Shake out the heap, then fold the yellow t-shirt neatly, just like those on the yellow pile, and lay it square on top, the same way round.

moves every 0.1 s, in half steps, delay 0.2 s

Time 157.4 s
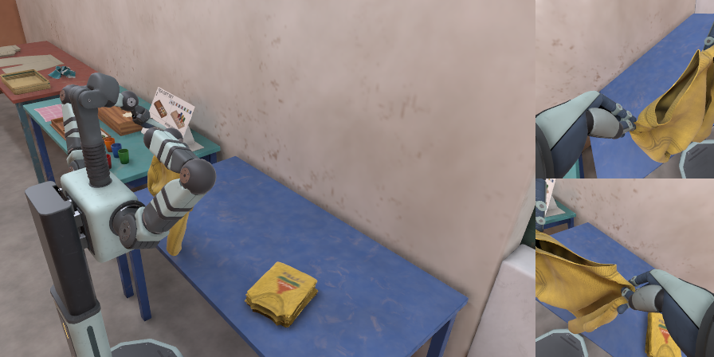C530 R432684573465593515575518564000t517558594i517571608m504531601r489556602e460637491 L404679610503595470426482435000t511464604i518458606m503460605r490462602e325639634

R527568522502502499500 L527570522
R530562523 L528566524501500497500
R531558527503500496500 L530562525503500496500
R535554529504500496500 L532558529503500496500m502513492
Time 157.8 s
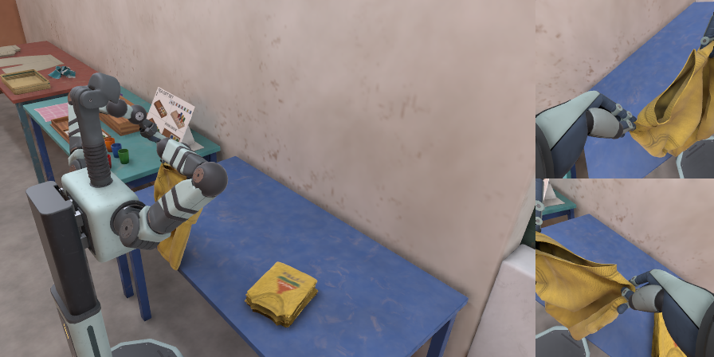C530 R437699577464592513574520564000t517558594i517571608m504531601r489556602e467642496 L408694614501595468426480436000t512464604i519458605m503460605r490462602e329643640

R539552532 L538554530503500496500
R541550533503500496500 L541552533504500496500
R542548535504500496500e526538529 L542550535504500496500e538530526
R545546536504500496500e526542529 L543550537503500496500e538532526
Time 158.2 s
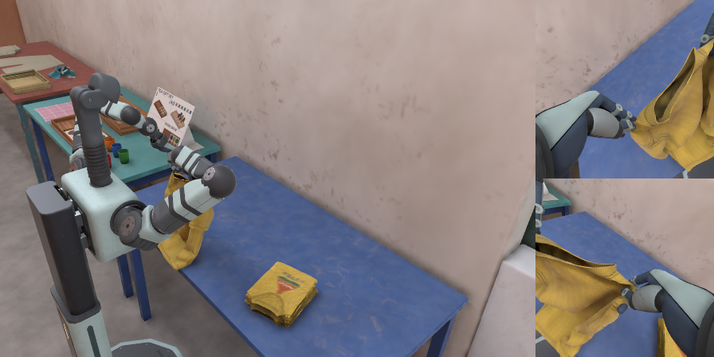C530 R445712583465593515574518564000t517558594i517571608m504531601r489556602e472648503 L416707621503595470426482436000t512464604i519458605m503460606r490462602e335647644

R546546537504500496500 L544550538503500496500
R546546537 L545548540504500496500
R546546537503502496500 L546546537504500494500
R544546538504502496500 L546548537
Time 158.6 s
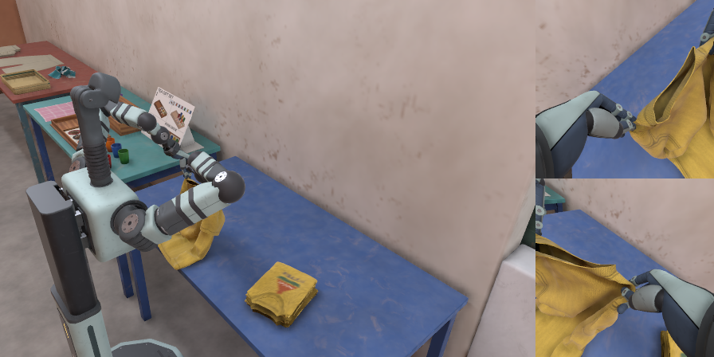C530 R455722592468593517575514565000t517558594i517571608m504531601r489556602e477656509 L426718629505596472425485435000t512464604i519458605m503460606r490462602e344653649

R543546537504500496500 L544550538503500496500
R543546537504500496500 L543550537504500496500
R542546535 L542550535504500496500
R542548535503500496500 L542550535504500496500
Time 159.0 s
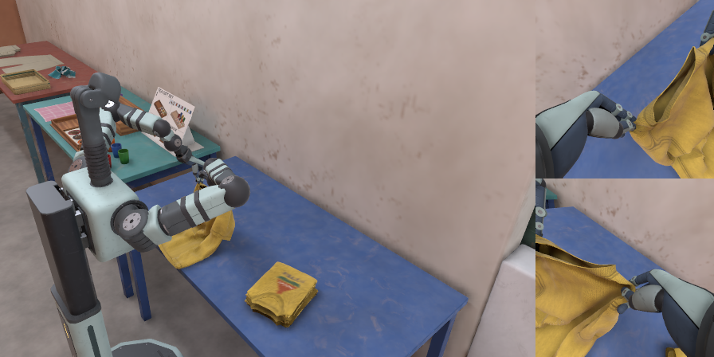C530 R465733600470594519575511565000t517558594i517571608m504531601r489556602e480663514 L436729638508596474425489435000t512464604i519458605m503460606r490462602e351659652

R542548535504500496500e509542522 L540548536504500494500
R542546535504500496500e508548525 L540548536
R542544535504500496500e505542527 L542548535503500496500
R543544537504500496500 L544550534504500496500
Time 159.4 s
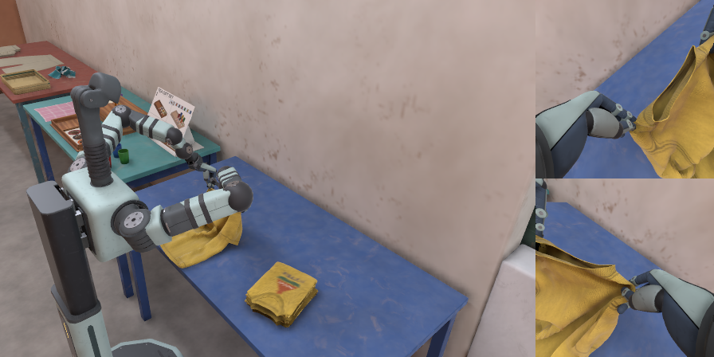C530 R474744609472594521575508565000t517558594i517571608m504531601r489556602e482671519 L446740647511597477424493435000t512464604i519458605m503460606r490462602e359666653

R545546536504502496500 L543550537504498496500
R542546535 L541548537504498496500
R540544536504500496500 L542546535504500494500e538550496
R539540534 L539546532
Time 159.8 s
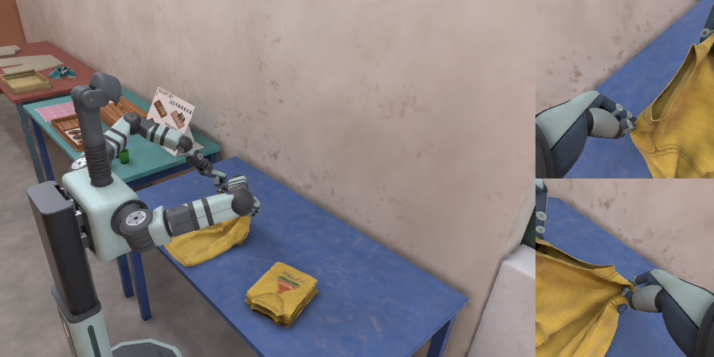C530 R484754617475594523576504565000t517558594i517571608m504531601r489556602e482679526 L455752655513597479424496435000t512464604i519458605m503460606r490462602e368674653

R539538532503500496500 L536544531503500496500
R534536528504500498500 L535538529
R530532525 L532536524
R530528523 L529532521
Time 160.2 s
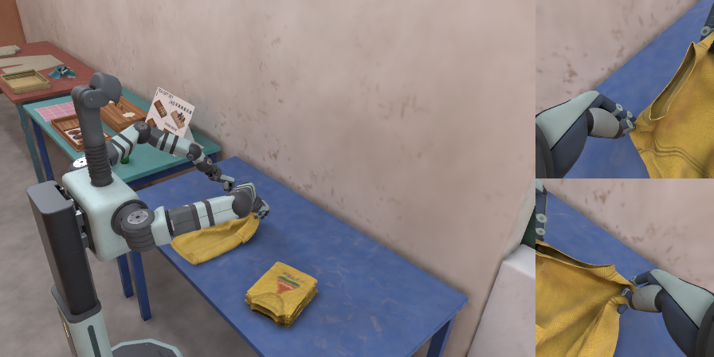C530 R493764625477594525575501566000t517558594i517571608m504531601r489556602e480687533 L464762663515597481424499435000t512464604i519458605m503460606r490462602e376683652

R527526522 L524528521
R523522520 L522524520
R520518517 L520522517
R516516514 L517520512
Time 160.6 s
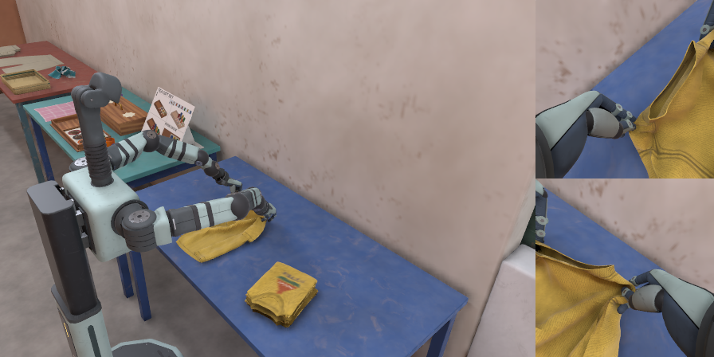C530 R500771631477594526575501566000t517558594i517571608m504531601r489556602e477693540 L471769669516597481424499435000t512464604i519458605m503460606r490462602e383690648

R514514511 L514516511
R511510508 L509512509
R507506505501500497500 L507508505
R504504503 L504504503
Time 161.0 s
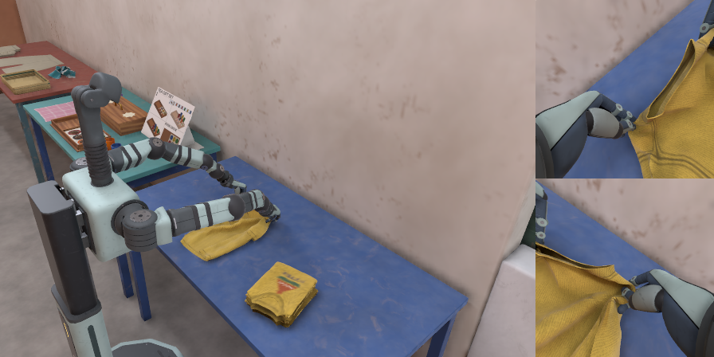C530 R504775634477594526575501566000t517558594i517571608m504531601r489556602e474698546 L476774672516597481424499435000t512464604i519458605m503460606r490462602e389696644

R503502501 L500502500
hold
hold
L499498498
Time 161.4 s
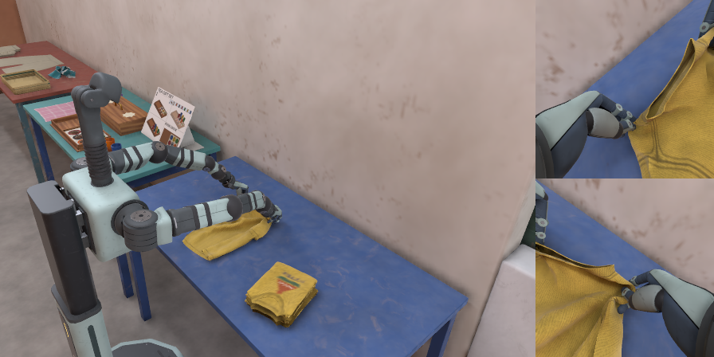C530 R506777636478594526575500566000t517558594i517571608m504531601r489556602e472700548 L477776674516597481424500435000t512464604i519458605m503460606r490462602e391698642

hold
R498498496
hold
hold
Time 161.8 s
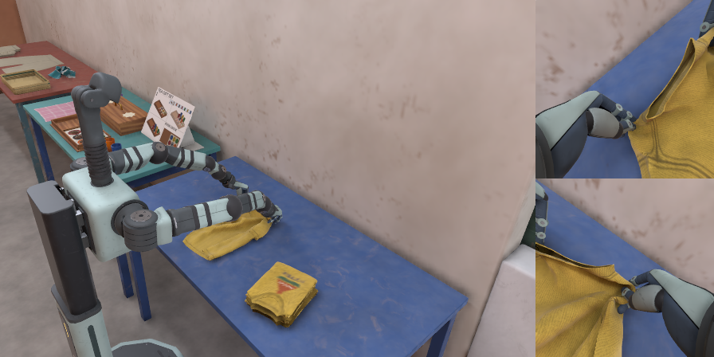C530 R506777636478594526575500566000t517558594i517571608m504531601r489556602e472700548 L477776674516597481424500435000t512464604i519458605m503460606r490462602e391699641

hold
Rt498501499i500491500m499505502r500504501 L496498497t505472484i497517491m501505496r499494501
Rt496472510i500498499m498526506r500512501 Lt502499497i499493500m500487500r499485502
Rt495449511i500504498m498540506r500516500 Lt501522501i500476501m500476501r499475501
Rt496451508i501508498m499538502r500515499 Lt501527501i499475500m499479500r499476500
Rt498462500i500507498m502527497 Lt501525501i499480499m500484499r501486499
Rt499484499i500503499m502511498 Lt500511500i499493499m500492499r501493499
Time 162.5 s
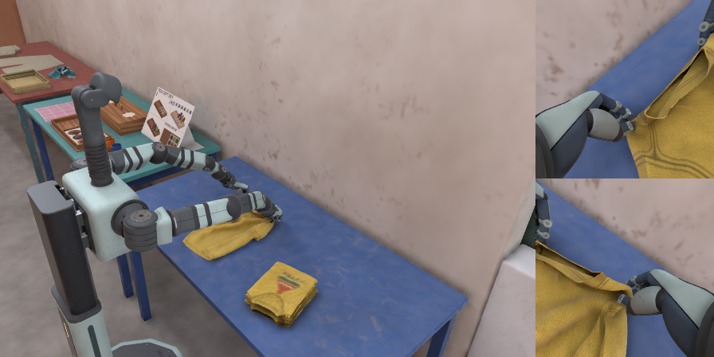C530 R506777636478594526575500566013t515536603i517569607m502554606r489567603e472701548 L477776674516597481424500435006t512468603i518450606m504448606r488447604e391699641

Rt500495499m501502500 Lt500503500
Rm500498501
Rt500501500
hold
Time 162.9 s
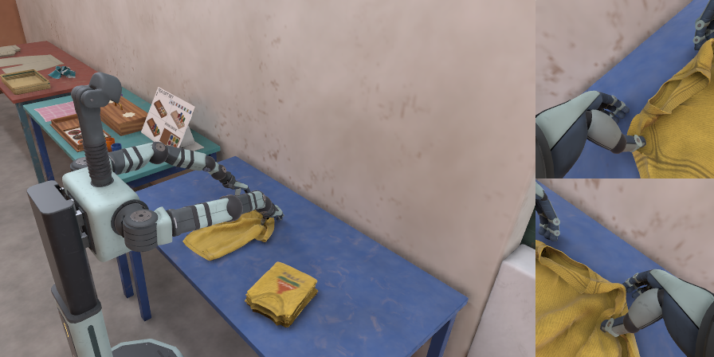C530 R506777636478594526575500566062t513502605i517576605m504578605r489576602e472701548 L477776674516597481424500435046t513490605i517431605m504432605r489432603e391699641

hold
hold
hold
R496498496 L496496496
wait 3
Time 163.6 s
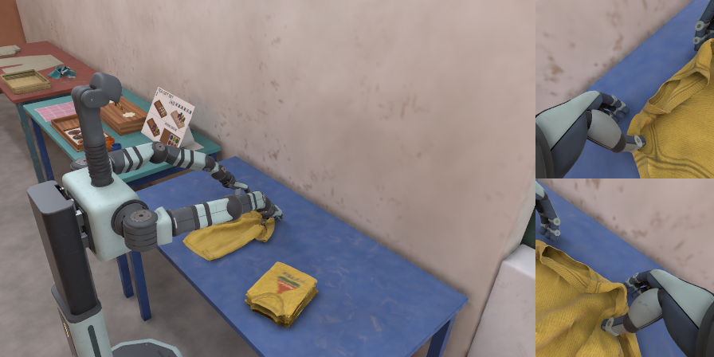C530 R506777636478594526575500566060t513503605i517576605m504576605r489576602e472700548 L477776674516597481424500435046t513490605i517432605m504432605r489431603e391699642

R501490497 L497492499
R504480498 L498482501
R509464495 L499464503
R510452493 L496452502
R511446490496500497500 L494446501503500501500
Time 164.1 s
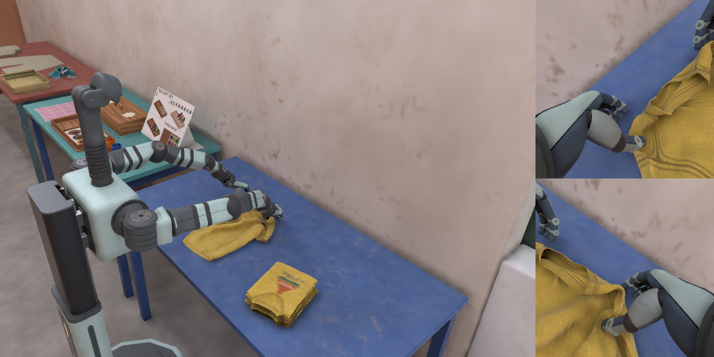C530 R506775636478594526576500566060t513503605i517576605m504576605r489576602e472699548 L477774674516597481424500435046t513490605i517432605m504432605r489431603e391697642

R506446486490500494500 L490446498504500503500
R504444482488500490500 L487446497506500504500
R506444481487502488500e498466501 L482446496507500505500
R504446478487502488500e497466499 L478448491505500506500
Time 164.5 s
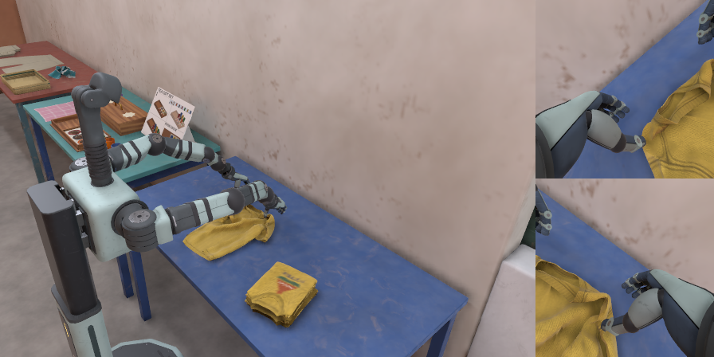C530 R509765634480595523575500566060t513503605i517576605m504576605r489576602e474691546 L477764674515597482424500435046t513490605i517432605m504432605r489431603e389689644

R502452477488500490500 L476454488505500506500
R501464479489500492500 L481466489504500504500
R499476485493500495500 L487478491504500503500
L491488496
